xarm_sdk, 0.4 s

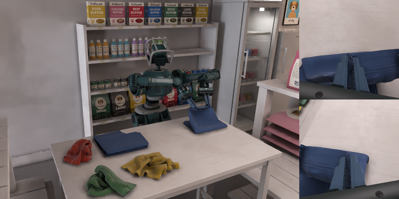R 583 -42 1080, 70 25 -67, 33 -94 -1, 7. L 590 81 1082, 69 -28 -67, -37 -93 1, 8. Base. Camera 1936 -1174 1723, -82 47 -33, 50 87 1
right.set_servo_cartesian([583.0, -41.6, 1079.5, -179.6, -47.7, 18.9])
right.set_gripper_position(56)
left.set_servo_cartesian([589.9, 81.0, 1081.6, 179.1, -48.0, -21.2])
left.set_gripper_position(59)
base.move(0.0, 0.0, 0.0)

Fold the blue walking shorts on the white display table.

right.set_servo_cartesian([575.3, -41.2, 1075.5, -179.6, -47.7, 18.9])
right.set_gripper_position(58)
left.set_servo_cartesian([582.3, 80.9, 1077.7, 179.2, -48.0, -21.3])
left.set_gripper_position(58)
base.move(-0.3, 0.0, 0.0)
